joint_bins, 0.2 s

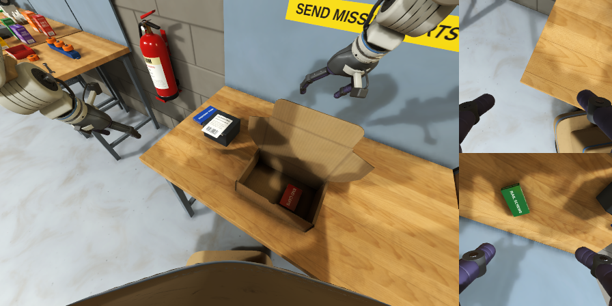R joints 134 30 -125 98 -59 11 72, 519 -253 283, 44 5 -90, 7 99 9, 81, tips 0 -49 146, 0 48 147. L joints 123 52 -124 115 -59 -6 -127, 458 332 178, 42 -6 -91, -13 -99 0, 83, tips 0 50 147, 0 -50 147. Torso joints 498. Base. Head 0 53. Camera 96 1 560, 60 0 -80, 0 -100 0

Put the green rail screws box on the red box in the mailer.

106 142 124 118 149 107 95 164 128 128 128 128 128 128 128 128 128 128 128 128 128 168 128 128 128 128 128 128 128 128 128 128 128 128
